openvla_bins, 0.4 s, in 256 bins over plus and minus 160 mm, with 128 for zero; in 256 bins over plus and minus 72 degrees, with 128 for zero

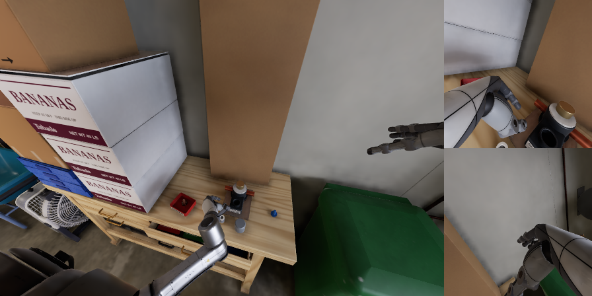R 409 -21 389, -39 4 92, 86 -35 38, 104, tips 9 -10 133, 25 112 135, 7 113 135, -11 113 131. L -5 269 778, 52 18 84, 73 42 -54, 13, tips 15 -30 134, 17 -71 136, 7 -47 80, -11 -43 71. Camera 789, 0 -78 -62

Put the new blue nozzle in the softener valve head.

128 128 128 128 128 128 255 128 128 128 128 128 128 128 128 128 128 128 128 208 145 119 130 131 128 32 128 128 128 128 128 128 128 128 128 128 128 128
